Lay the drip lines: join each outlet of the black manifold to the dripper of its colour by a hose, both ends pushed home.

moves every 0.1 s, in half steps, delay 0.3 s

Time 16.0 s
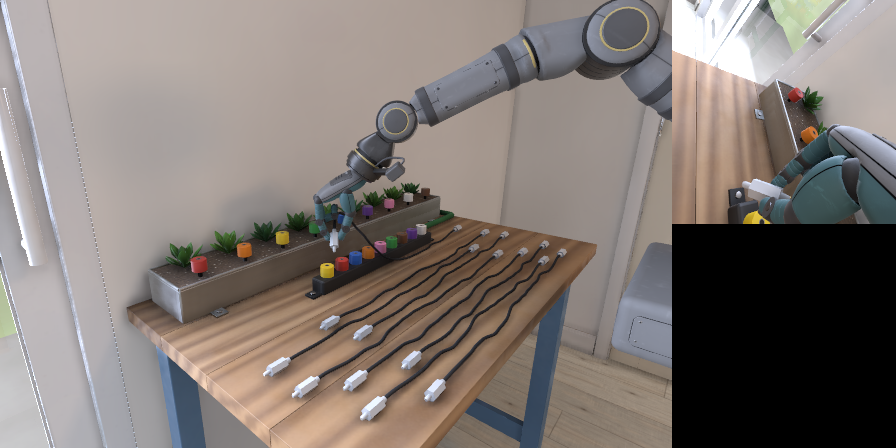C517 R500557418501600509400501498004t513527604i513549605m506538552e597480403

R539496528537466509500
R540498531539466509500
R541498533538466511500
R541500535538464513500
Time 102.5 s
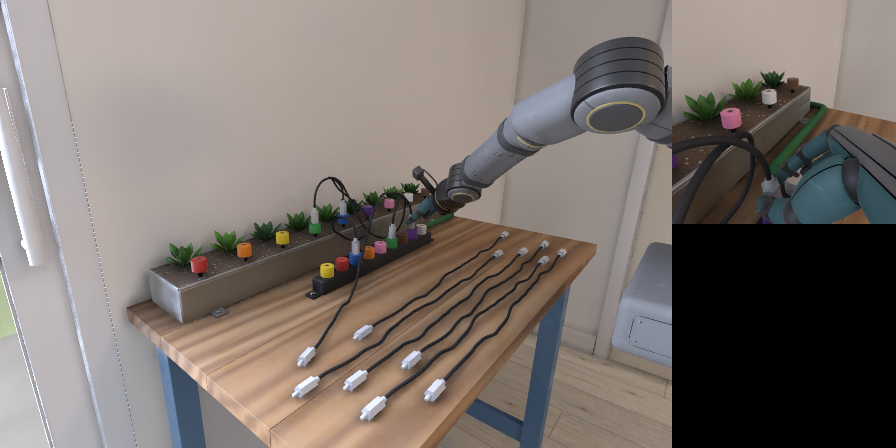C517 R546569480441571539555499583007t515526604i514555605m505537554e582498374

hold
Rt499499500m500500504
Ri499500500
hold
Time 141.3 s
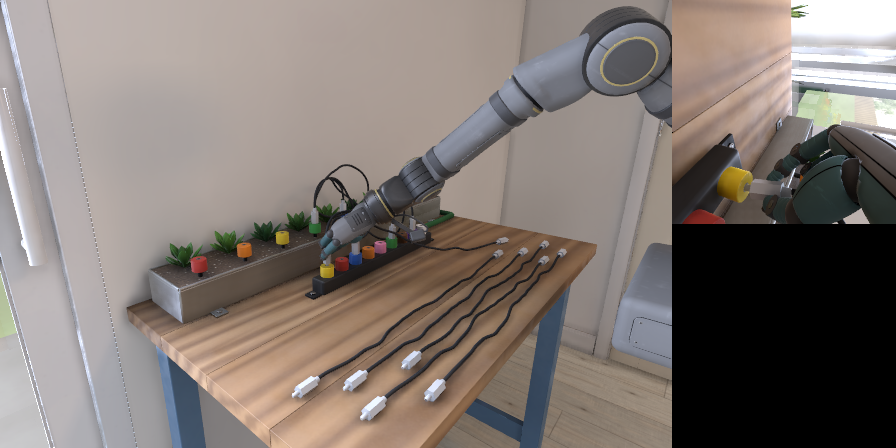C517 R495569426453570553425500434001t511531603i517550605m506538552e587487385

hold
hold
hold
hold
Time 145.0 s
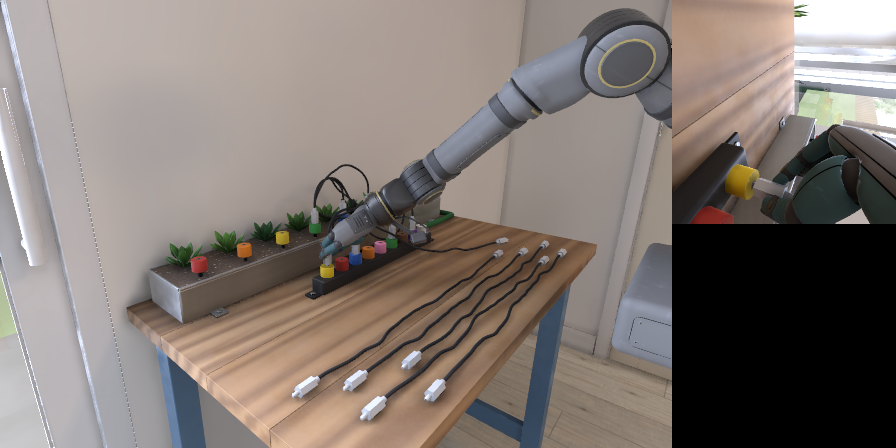C517 R496570427453570553425500434004t512529603i513554606m506538552e587488385

R502498501i500501500
R500490500497500501500t501497501m500499504
R500482500496500505500i500499500m500499505
R500476500494500506500
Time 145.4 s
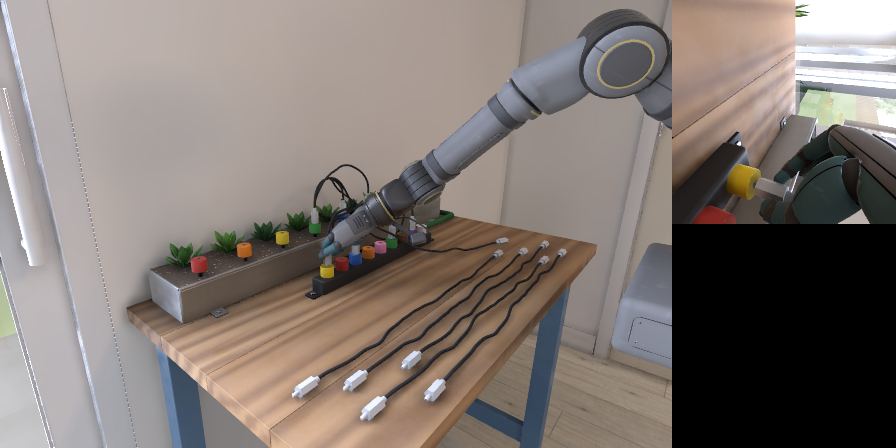C517 R496571427453570553425500434008t512526603i513556606m506538552e587488385

R500476500496500507500m500500504
R500482500496500505500t500499500
R500488500
Rm500500502
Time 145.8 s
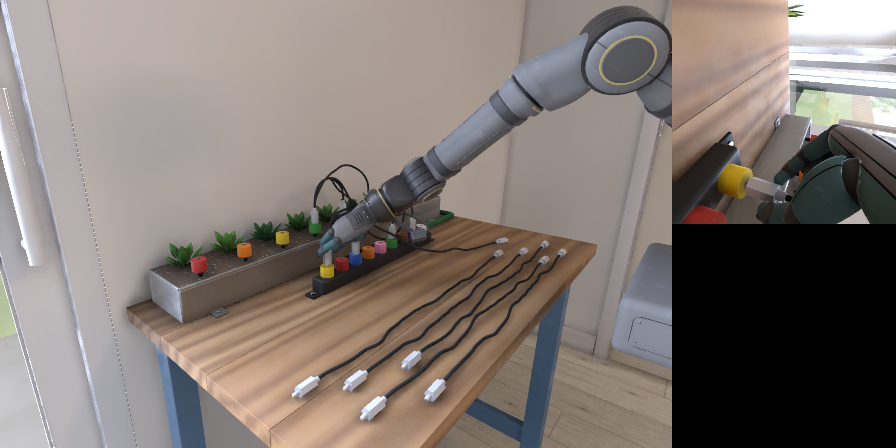C517 R496568427452570552425497434010t513524604i513556606m506536557e588486386

hold
Rm500500502
Rm500500502
hold
R504500501m500500502
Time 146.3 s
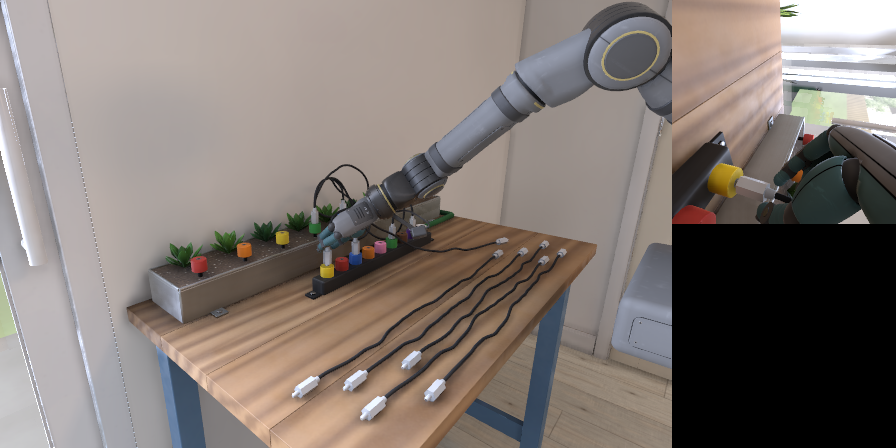C517 R496566427451570551425495434010t513523604i513556606m506536561e588485386

R504502499t500502500i500497500
Rt500504500i500494500
R504502501
Rt500504500i501494500
Rt500504500i501494500
Ri501494500
Rt500499500i500497499
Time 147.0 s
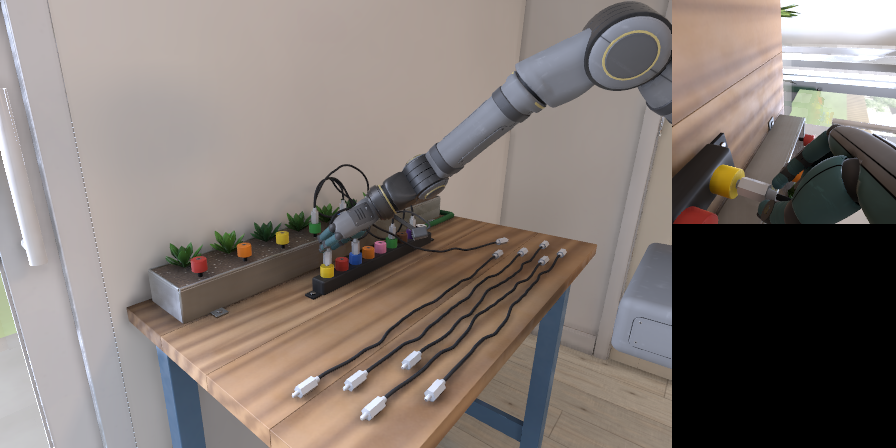C517 R496567427451570551425495434005t513526604i513551606m506536563e588485386

Rt501506498i501492497m500500499
Rt501513496i502486494m500500497
Rt502518493i503483492
Ri504482492m500500497
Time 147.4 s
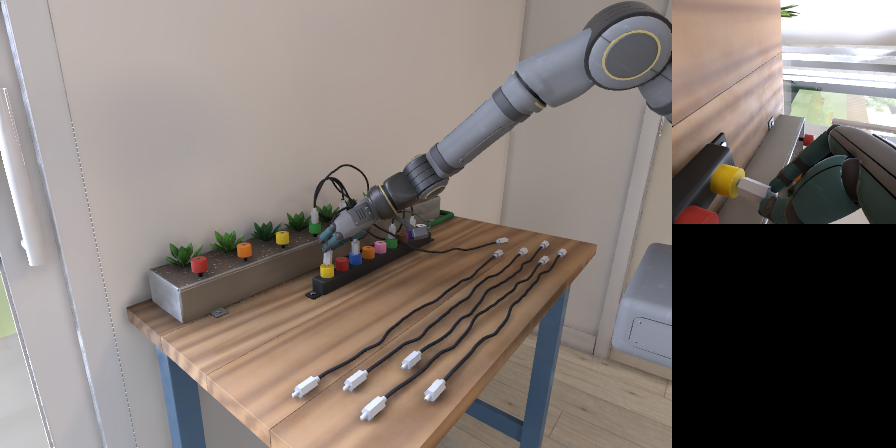C517 R496567427451570551425495434003t513527605i513548606m506536563e588485386

R500504500t501516494i503484493m500500497
R499510502
R499512502m500500497
R501518503i503484493
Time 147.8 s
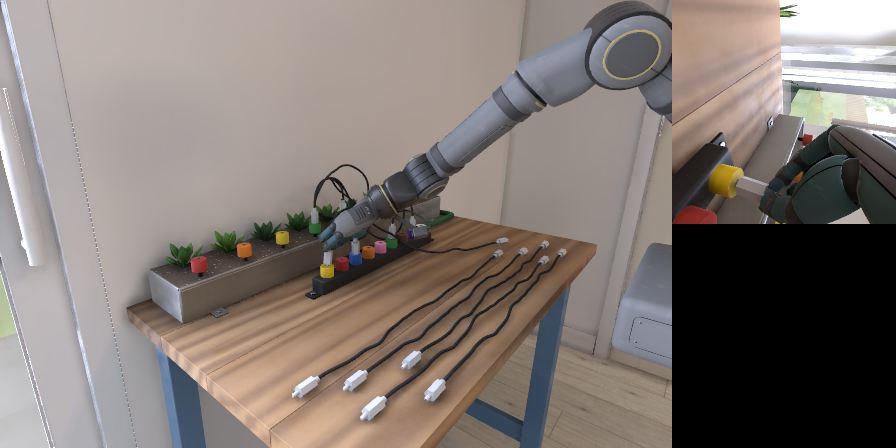C517 R496566427450570551425495434000t514530604i514545605m506536559e588485386

R501520504
R501524504m500500497e489516496
R502528507
R502532507
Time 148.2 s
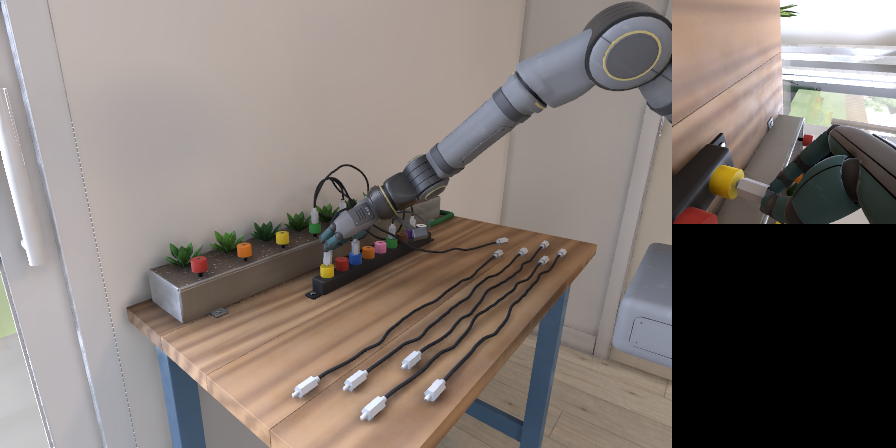C517 R496567427450570551425494434000t513530604i514545605m506537556e588486386

R501534509
R503530510m500501499
R503530510
hold
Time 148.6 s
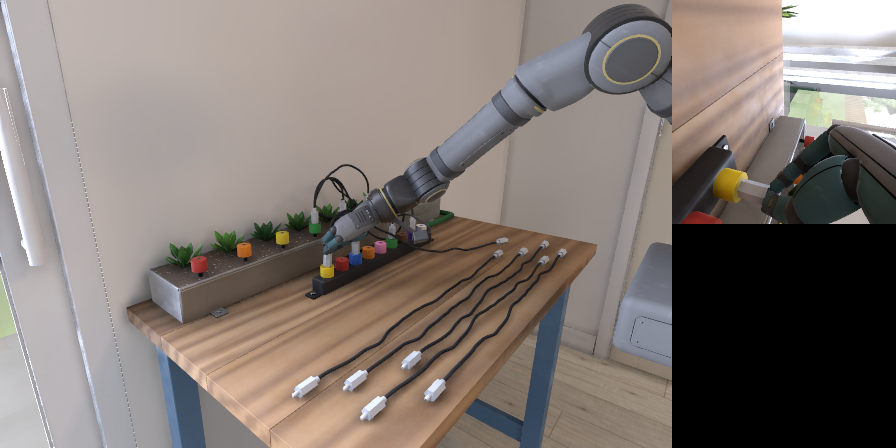C517 R496568426449570551425494434000t512531604i514545605m506537554e587487385

hold
hold
R505516504
R504504499
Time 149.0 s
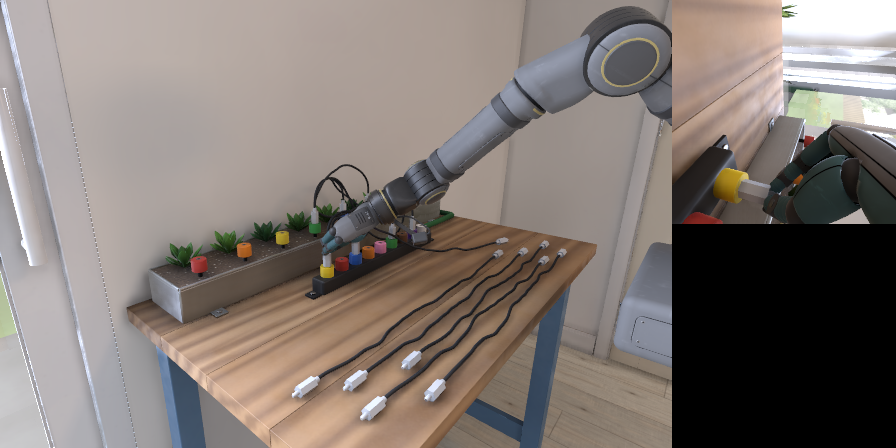C517 R496568426449569551425493434000t511531603i514545605m506538553e587487385

R504500499t503509497i502489496m500500502
Rt502498500i500502499m500500504
Rt501491501i499511500m500498507
Rt501489501i499512500m499499507
Rt501489501i499512500
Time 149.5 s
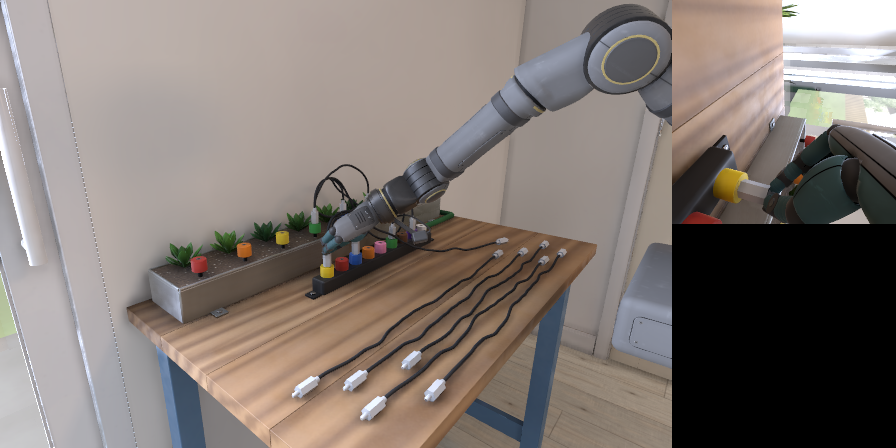C517 R496568426450570551425495434000t512531603i514546605m506537555e588486385

Rt501495500i500506500
Rt500499500i500501500m500500502
R502496501
R511484491
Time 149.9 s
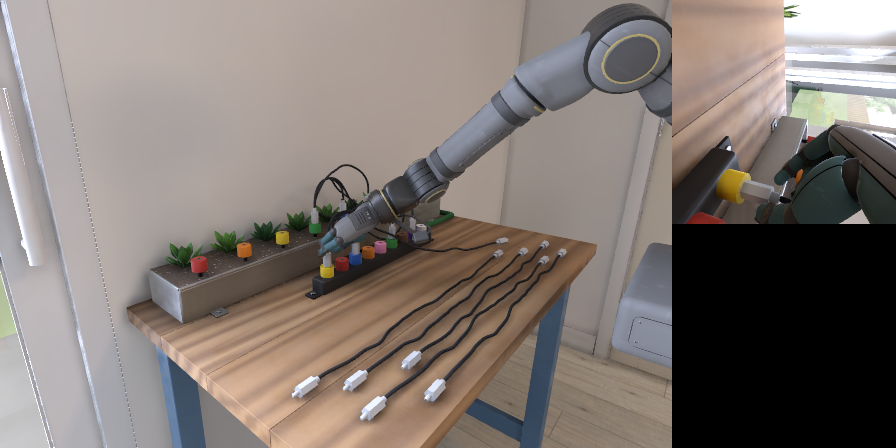C517 R496568426451570551425495434015t513520604i513559605m505536561e588486385

R522470480
R534448467
R544430458
R550408452
R555392449500502500500
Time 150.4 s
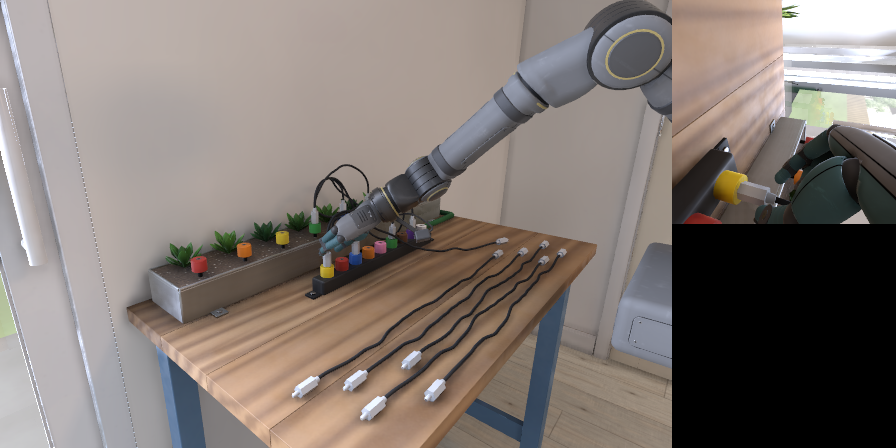C517 R498566424451570551425495434014t513521604i513558605m505536563e590482383

R562384462500512500500
R570388482501524498500
R580412519499536497500
R589442556499544497500
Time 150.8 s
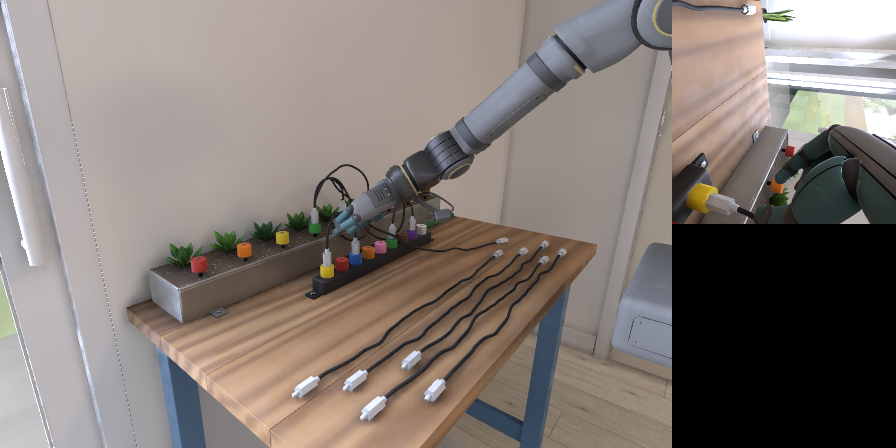C517 R505552417451570552425495435014t513521604i513558605m505536563e603469380

R588474583499548497500
R583494596501550498500
R577502596501552496500
R574506593501552496500
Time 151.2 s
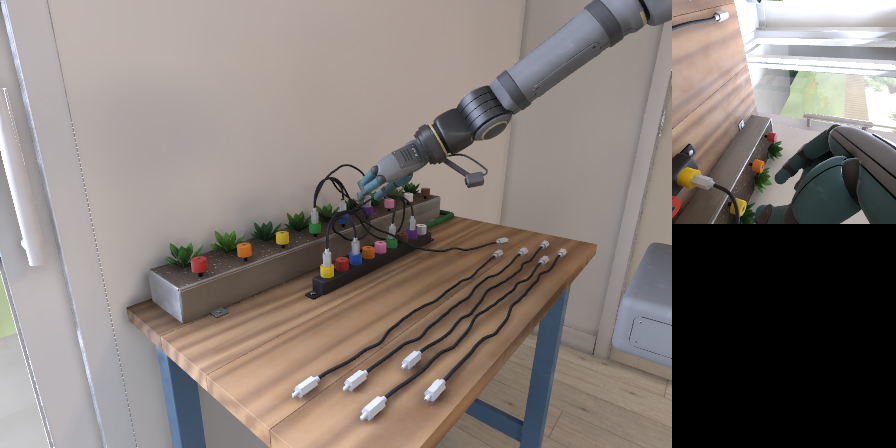C517 R518539420461570560414495449014t513521604i513558605m505536563e618461379

R573506589499552496500
R573506582501552498500
R573504578501552498500
R575502572501552498500
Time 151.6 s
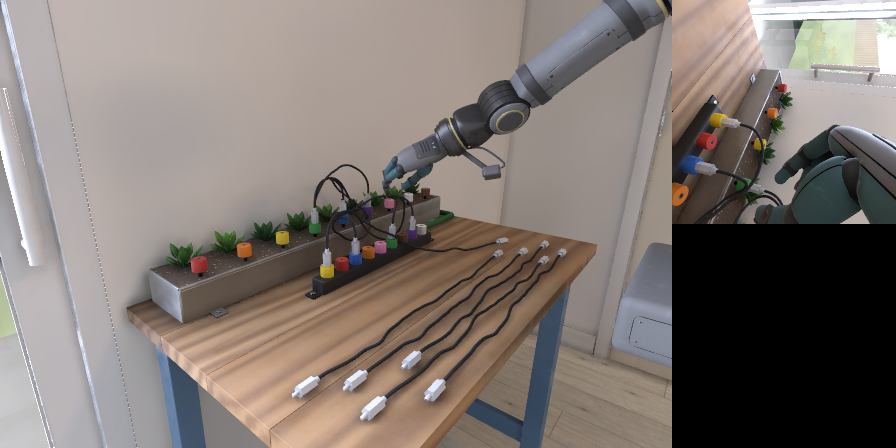C517 R530539435479571568404497474014t513521604i513558605m505536563e619461376

R575502570501552498500
R576504568501552498500
R577504566501552498500
R577504566501552498500
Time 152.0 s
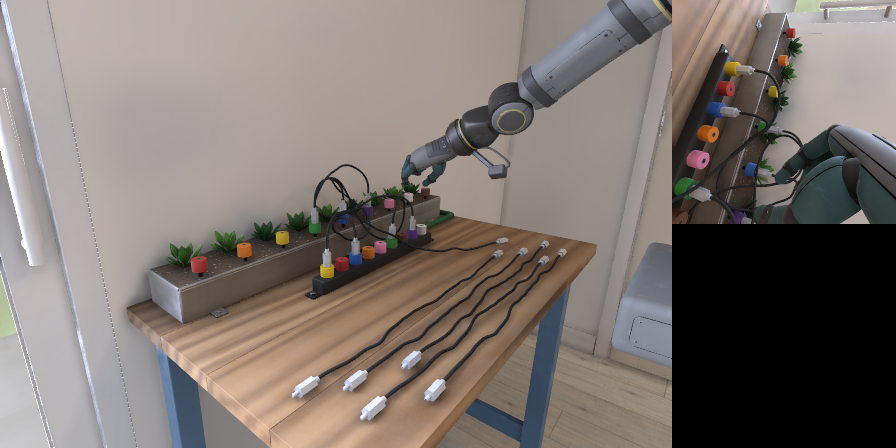C517 R541540445497571571400498498014t513521604i513558605m505536563e617462371

R581504566499552497500
R584504565499552497500
R588506564499552497500
R592506563499552497500
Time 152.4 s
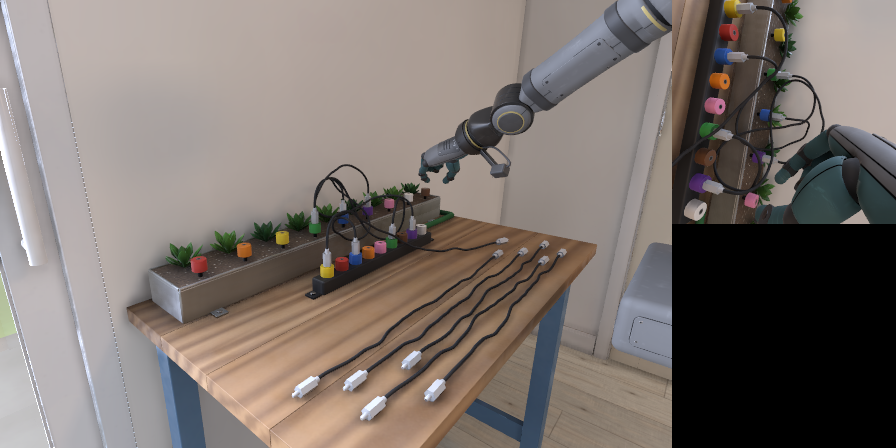C517 R555540457519571568404499528014t513521604i513558605m505536563e610467363

R598510561499552497500
R602516560499552497500e460526518
R605532557499552497500
R604552555499550497500
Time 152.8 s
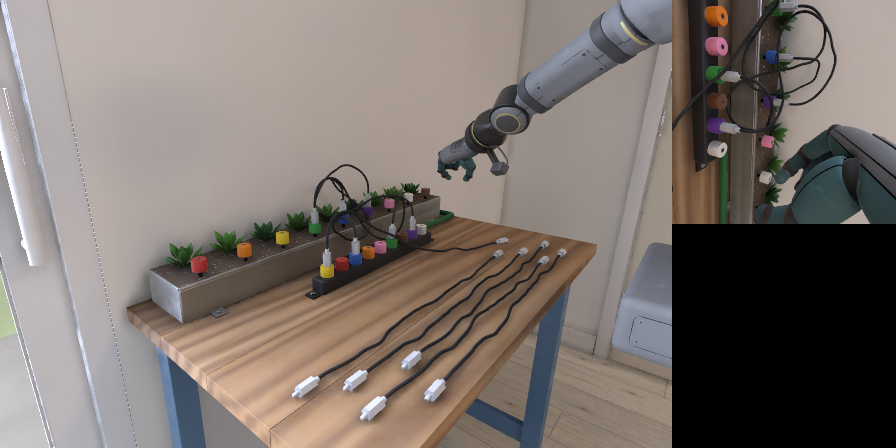C517 R569541466538571559415500553014t513521604i513558605m505536563e604472363

R594578551499550497500
R583600548499548497500
R569616545498544499500
R559624544498536499500
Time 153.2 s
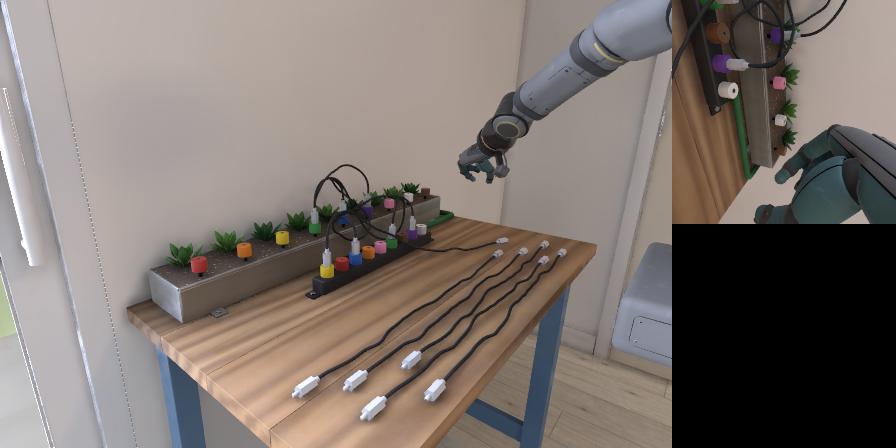C517 R585546474553571546433502574014t513521604i513558605m505536563e596477368

R550620538498524499500
R543610534
R535592527
R526572522
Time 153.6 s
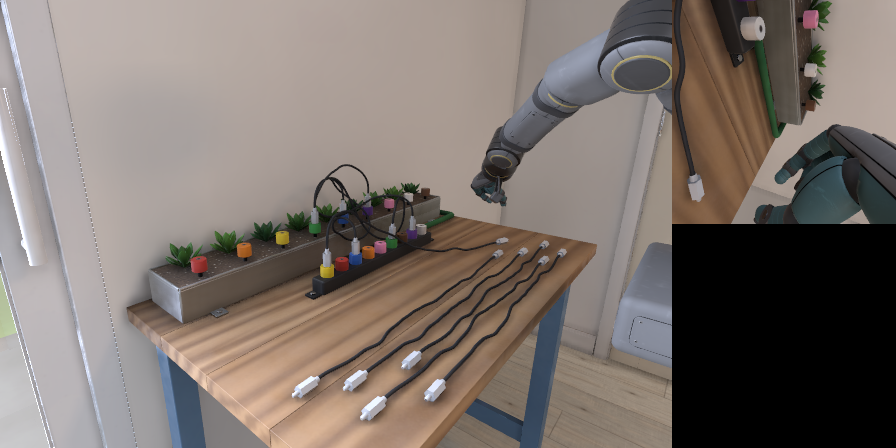C517 R596564481563571532452503588014t513521604i513558605m505536563e584491377

R517546512499500502500
hold
R503508503
hold
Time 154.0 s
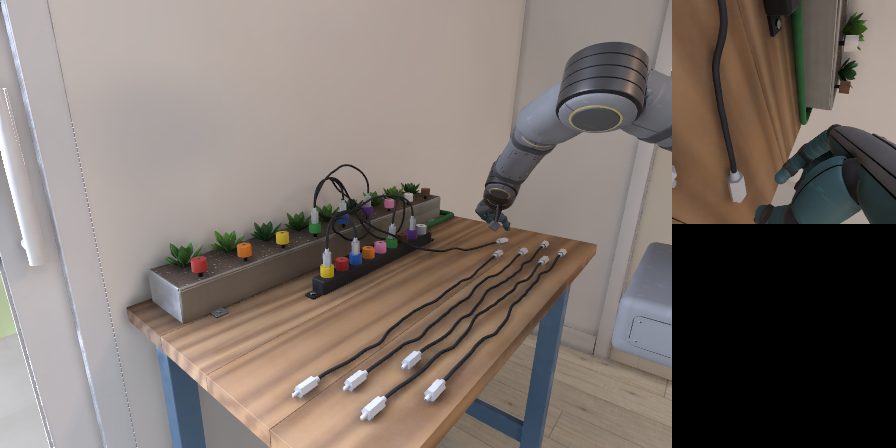C517 R601578485565570530455503589014t513521604i513558605m505536563e581500383

hold
hold
R501508503
R501520504
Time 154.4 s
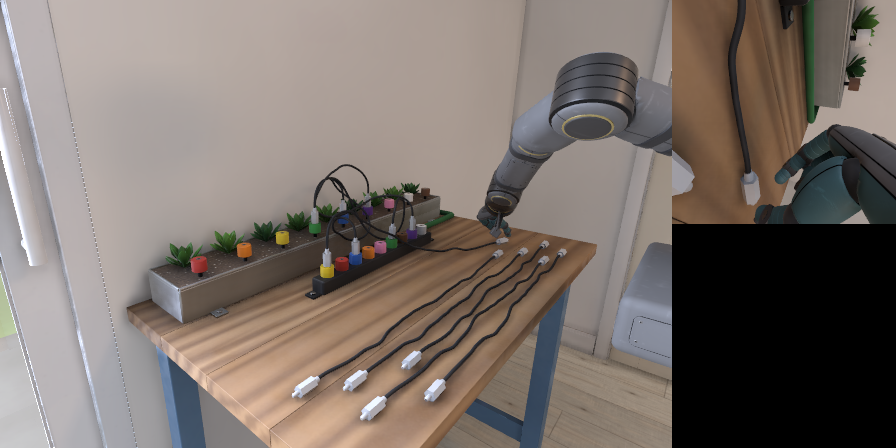C517 R602580486564571530455503589014t513521604i513558605m505536563e581501384

R502530505
R501536504
R502532505
R501526503
R501516503
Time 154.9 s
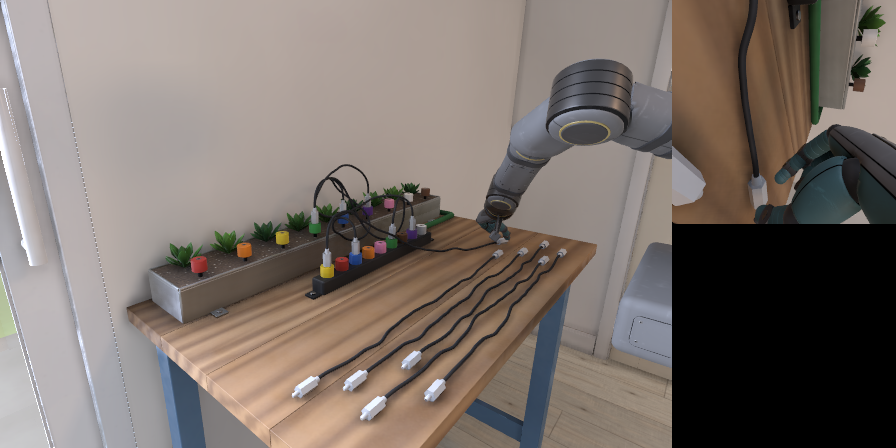C517 R602583486564571530455503589014t513521604i513558605m505536563e580502385

hold
R502508501498500499500
Rt500503500i501498500
Rt500505500i501496500
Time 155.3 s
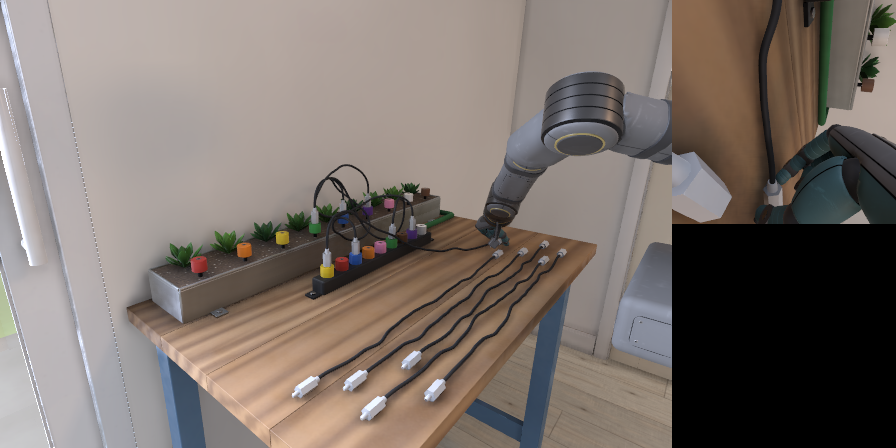C517 R602586486564571530455503589013t513521604i512558605m505536563e579506386

hold
Rt500504500i500496500
Rt500504500i501495500
Rt500504500
Rt500504500i501494500
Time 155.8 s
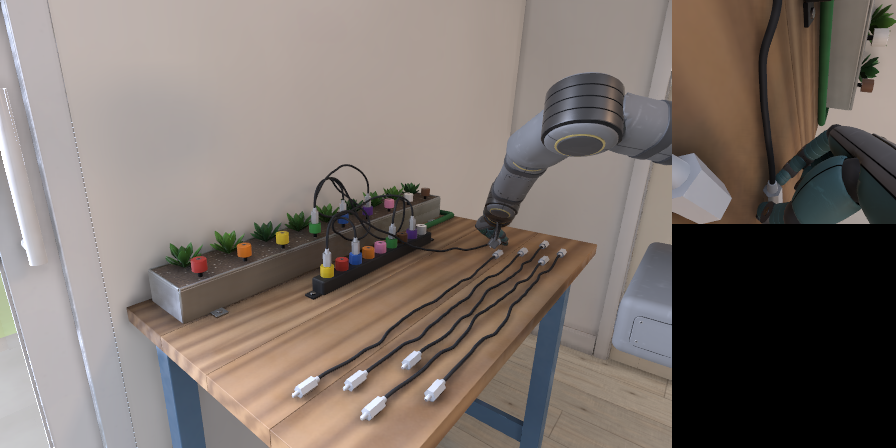C517 R602586487564571530455503589009t513525604i512557605m505536563e579506386

R503508499t500504500i501493500
Rt500504500i501492499
Rt501506498i502490497m500500499
Rt502518492i504478491m500500498
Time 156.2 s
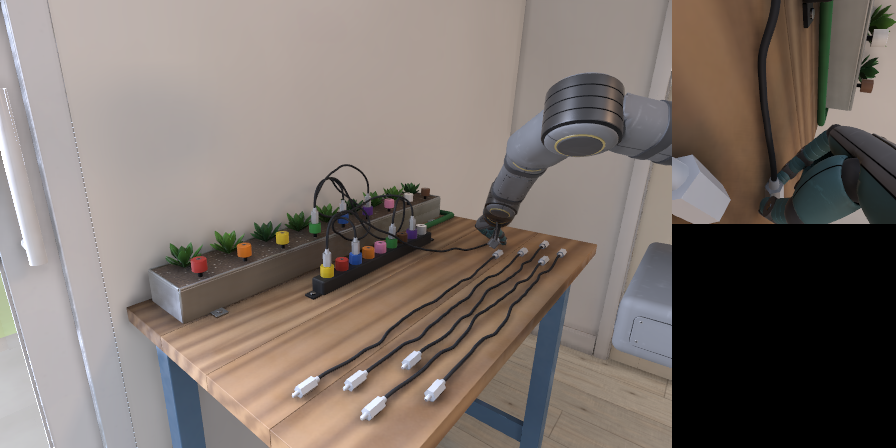C517 R602586487564571530455502589005t513529605i512556606m505536563e579506385

Rt504528485i507468483m500500497
Rt504528485i507466482
Rm500500497
Rt503526486m500500497
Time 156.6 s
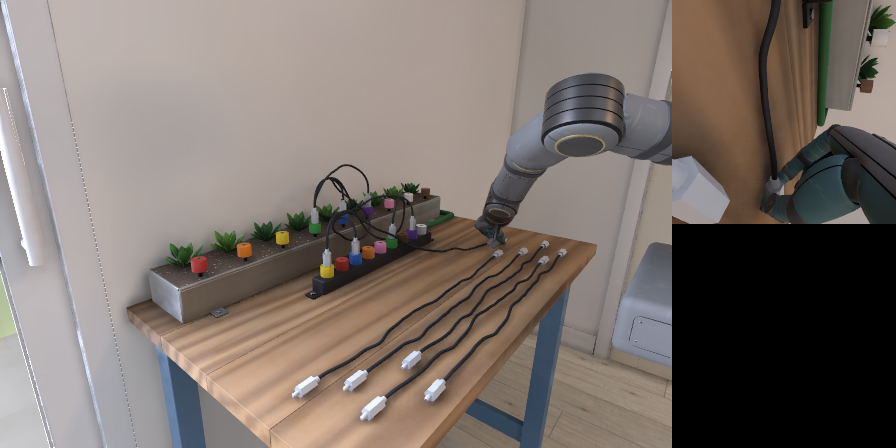C517 R602586487564571530455502589001t513532604i512554606m505536561e579506386

hold
Rm500500497
hold
hold
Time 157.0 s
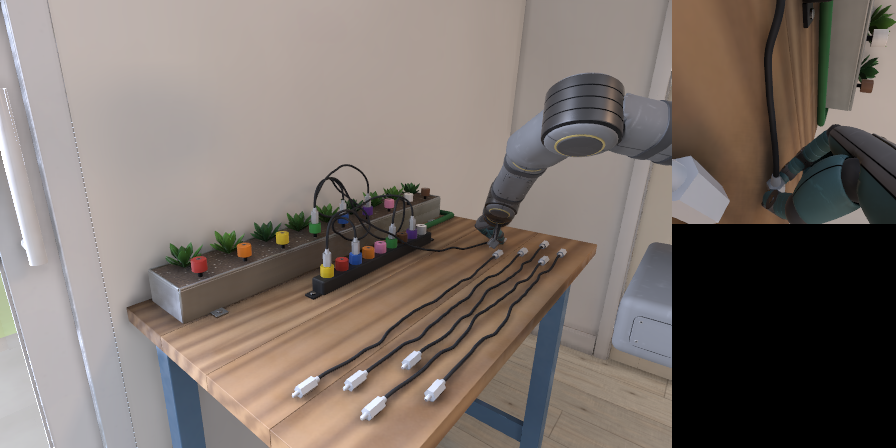C517 R602586487564571530455503589000t514533603i513554606m505536557e579506386

R503486499t502524487i506469484m500500498
R503464499t502522489i506471486m500500498
R501430503t502521490i506472487
R496402505t501516493i504479491m500501498
R488380504498502506500t499508497i502486496
R477370499494502511500i502487496
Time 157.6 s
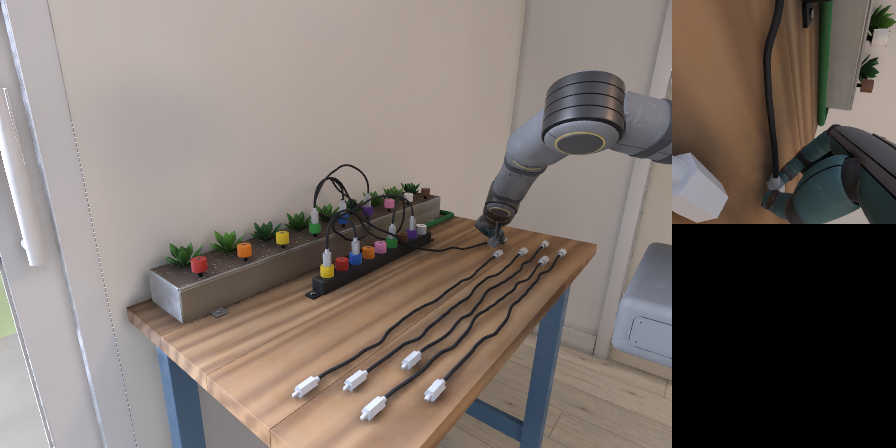C517 R602584486564571529455503589000t514532604i513553605m505537554e580502385

R454378480492504518500t499510497
R430394457488504523500t500514495i503485495
R410422435486506529500t501517494i503483494
R396442422485506531500t501519492i503481492
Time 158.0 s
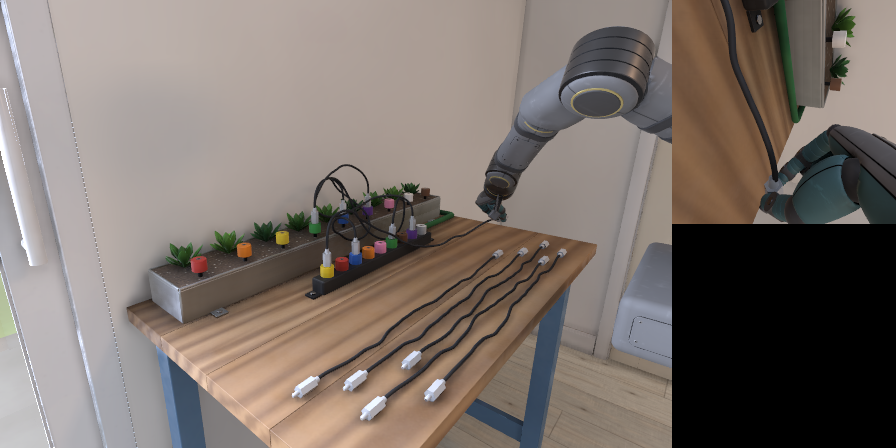C517 R599566487562573528456503590002t513530604i513552605m505537553e587487383

R392458414484508535500t502521491i503479491
R389466411483508537500t501519492i503481492
R389468411484508541500t501516494i503484494
R389468411483508543500t501514495i503486495
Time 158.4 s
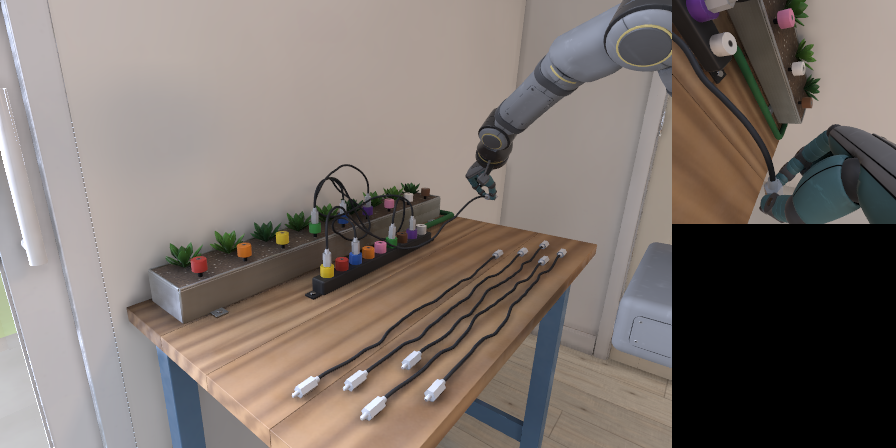C517 R586554477551583521458503590002t513530604i513552605m505537553e595477376

R389470411483508545500t500510497i502490497
R389470411482508547500e529482470
R391470410481508549500
R391470410481510549500
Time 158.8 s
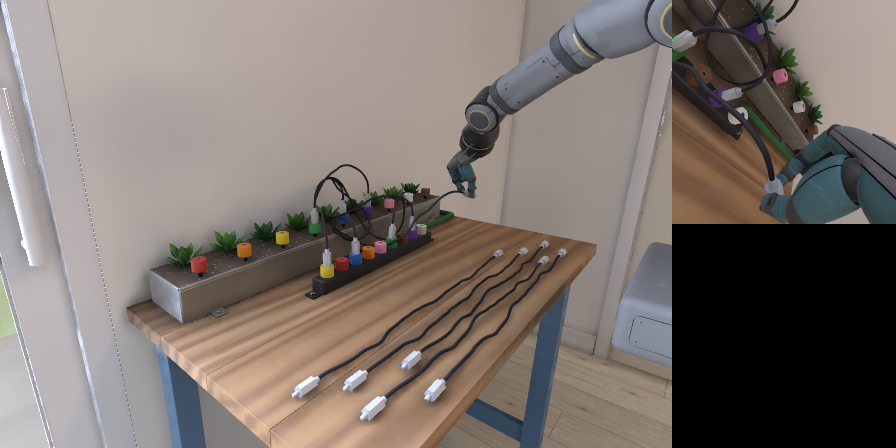C517 R568549463533594512461502592002t513530604i514552605m505537553e600473370

R391470410483510549500
R391472412483510549500
R391472412483508549500t501512495i502489496
R391472412485508550500t500511496i501490497
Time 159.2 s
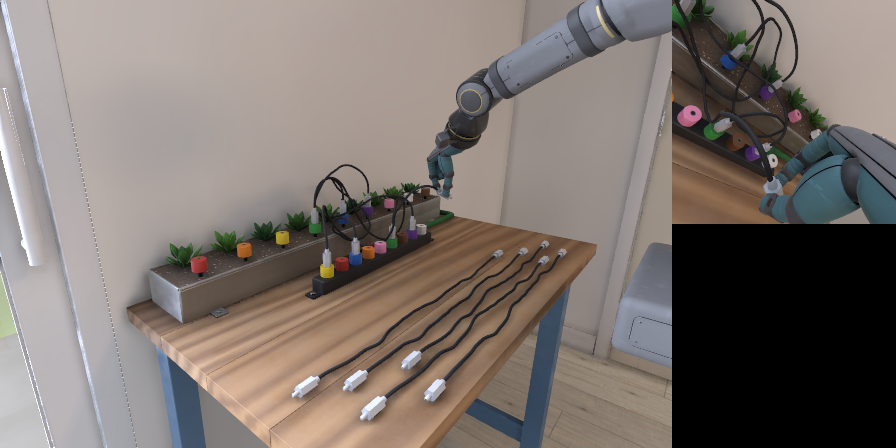C517 R550545448509600502465501594003t513530605i513552605m505537553e604471365

R391472412485510550500t501513495i502487496
R390472414486510548500t501515494i502485494
R382474424486508546500t501517493i503482493
R377476441488508547500t501519492i503480492
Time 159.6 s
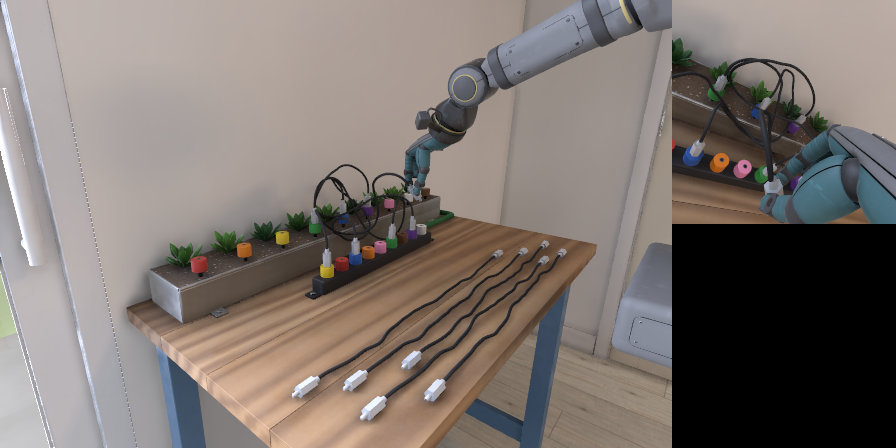C517 R532540434483598494469501595002t513530604i513552605m505537553e606470362

R369482474489508545500t502522491i504479491
R368486510490508543500t502523490i504478490
R372492547491508539500
R377498574491506537500t502522490
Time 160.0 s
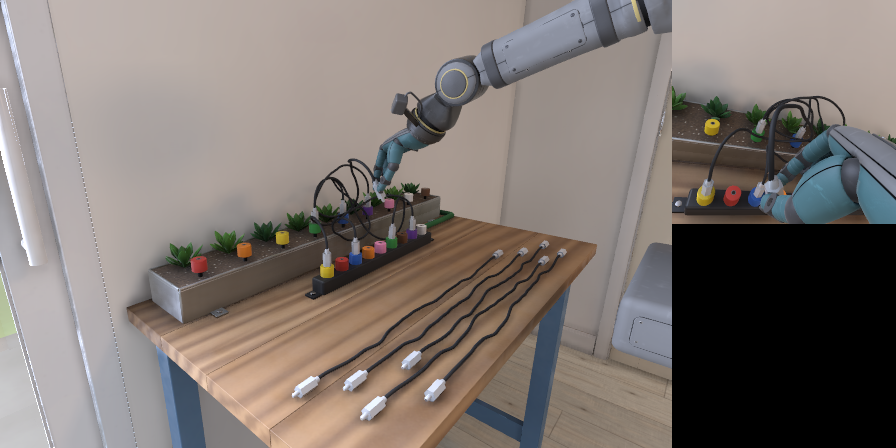C517 R513536422459590489474500597002t513531604i513552605m505537553e602474359

R383506589493506533500
R388516597494506530500
R401540591497504522500
R418566580497502516500
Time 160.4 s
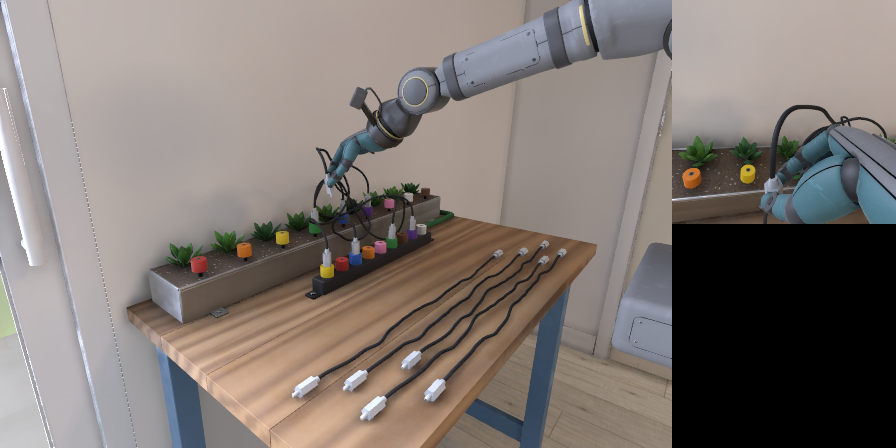C517 R492535427441579486478500598001t514531604i514552605m505537553e591483368

R442586558
R466592539
R484584522
R494568513t502519492i502480492
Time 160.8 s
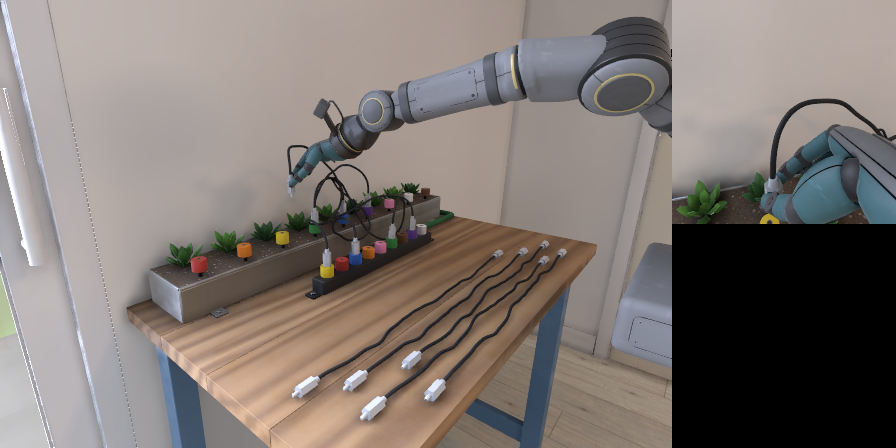C517 R477541440432572486480500598001t514531604i515552605m505537553e581498382

R498544506t501512495i500487495
R501522504t501509497i500490497
hold
Rt501511496
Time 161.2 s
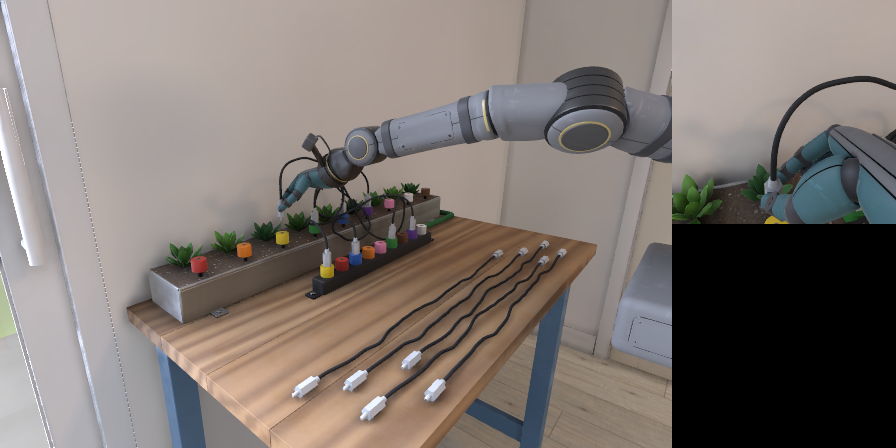C517 R473552443431571485480501598001t514531604i515552605m505537553e579505386

Rt500511496
hold
hold
R502500501504500499500
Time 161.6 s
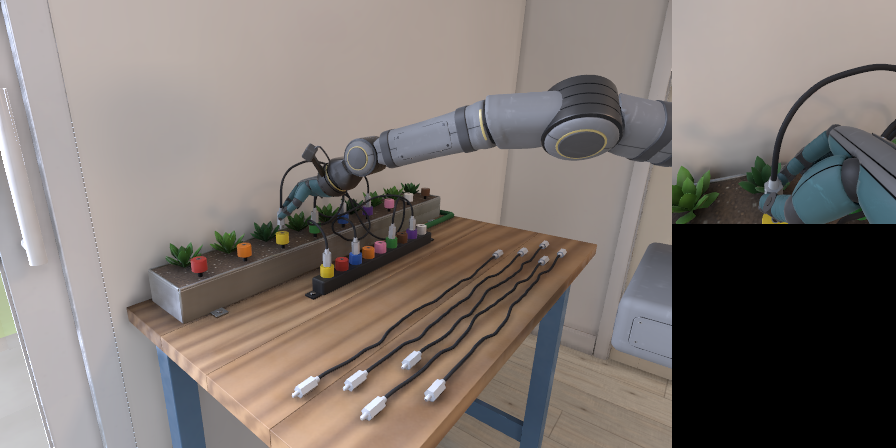C517 R473555443431571486480500598002t514530604i513552605m505537553e579507386

R502504501507500498500
R502506501509500499500
R502508501509500499500
R502508501
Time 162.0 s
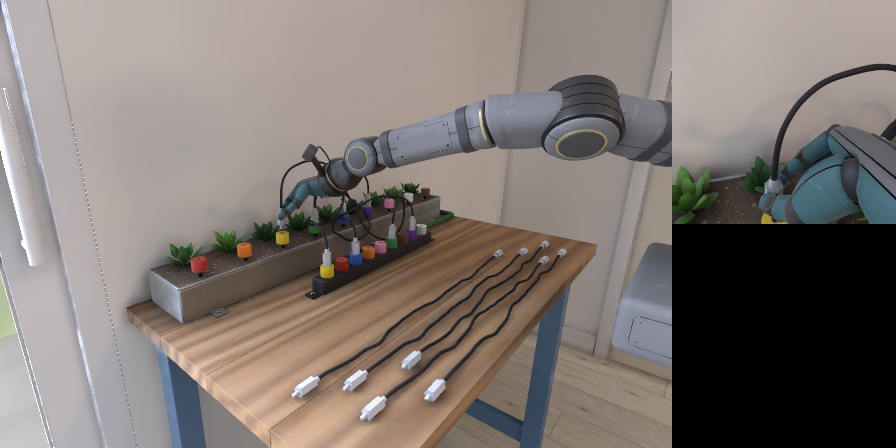C517 R473555443431571487480499598002t514530604i513552605m505537553e579507386

R502508501
R502506501
R502506501
R502506501
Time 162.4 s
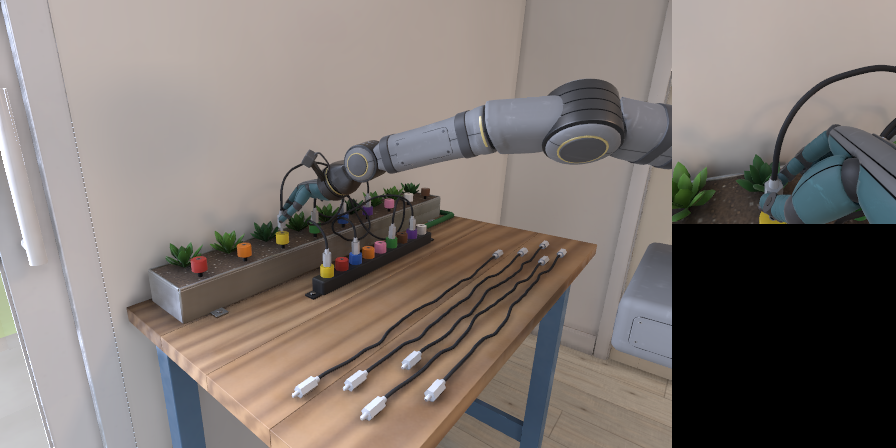C517 R473557443431572489480495598002t514530604i513552605m505537553e579509385

R500508500
hold
Rt499511496i502488496
R502504501t499514495i502486495
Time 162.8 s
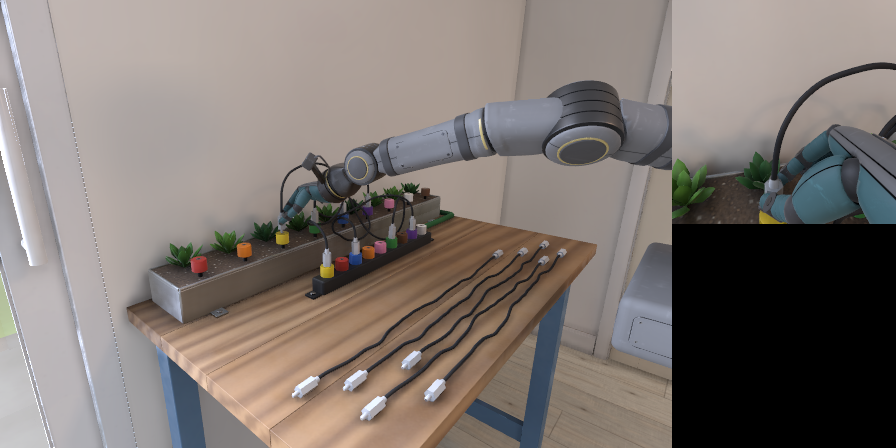C517 R473558443431572489480495598002t515530604i513552605m505537553e578509384

Rt499516494i502484494
Rt500518493i503482493
Rt500520491i504480491
Rt501526487i505474487
